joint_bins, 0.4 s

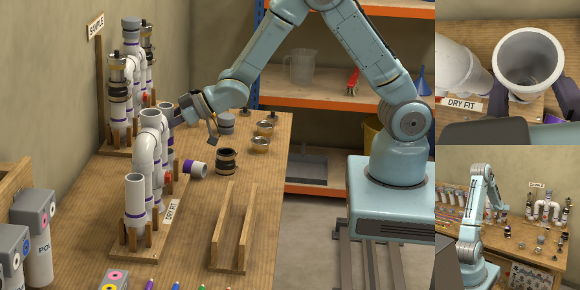R joints -14 32 -6 118 -2 -36 18, 655 119 174, 84 22 -50, 26 -97 1, 41. Torso joints 446. Base. Camera 320 1758 903, 11 -90 -42, -99 -14 3

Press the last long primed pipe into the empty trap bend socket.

126 130 129 128 131 125 128 91 128 128 128 128
